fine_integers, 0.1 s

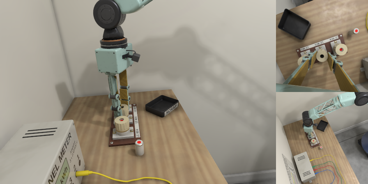R 1026 -237 71, 0 0 -100, 45 89 0, 48. Camera 985 364 421, -4 -90 -43, -100 8 -6
102564,-23650,7136,-7339,-30538,47,4787

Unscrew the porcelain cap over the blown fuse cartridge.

102541,-23608,7109,-6917,-30637,47,3496
